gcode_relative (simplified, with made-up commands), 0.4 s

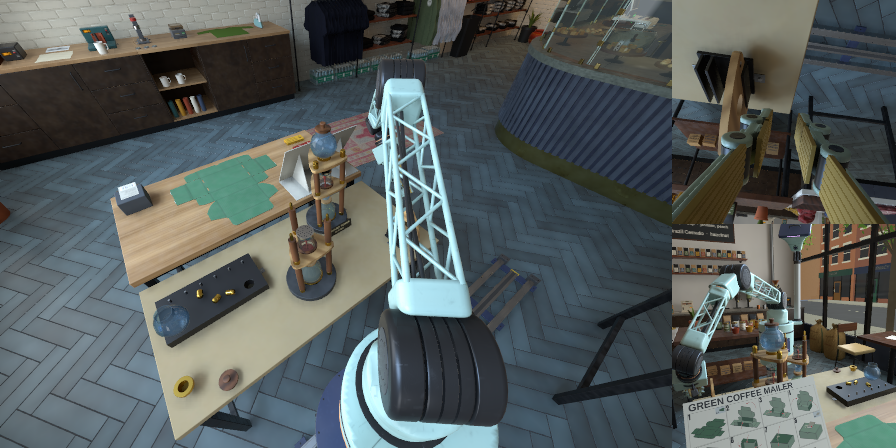R 563 -650 882, -71 0 -71, 0 -100 0, 30. Base. Camera 43 163 1661, 53 -40 -75, -60 -80 0

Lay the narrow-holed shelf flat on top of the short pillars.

G91 G1 X-9.5 Y20.3 Z-8.8
